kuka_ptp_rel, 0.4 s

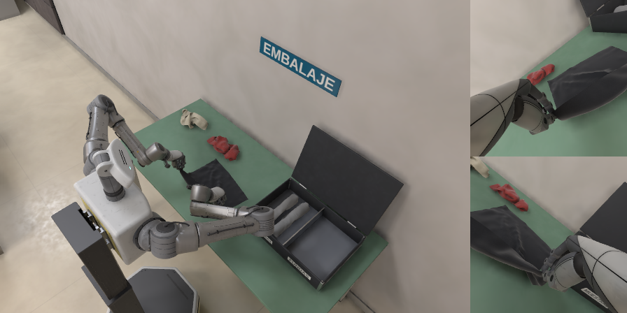R joints 72 40 -103 133 23 -89 120, 493 -42 123, 1 0 -100, 100 -1 1, 0, tips 19 50 131, 25 62 135, 7 59 134, -11 56 131. L joints 66 77 -110 137 8 -61 108, 495 269 124, 0 0 -100, -100 1 0, 0, tips 19 -51 131, 24 -62 135, 5 -54 132, -11 -55 132. Torso joints 793. Base. Camera -154 -811 1603, 47 47 -75, 72 -69 2

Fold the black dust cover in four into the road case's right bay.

R: PTP_REL {A1 -2.96, A2 -2.46, A3 -3.84, A4 2.20, A5 -4.74, A6 -4.17, A7 3.87}
L: PTP_REL {A1 -5.71, A2 -0.21, A3 -1.50, A4 1.92, A5 -7.87, A6 -2.95, A7 2.87}
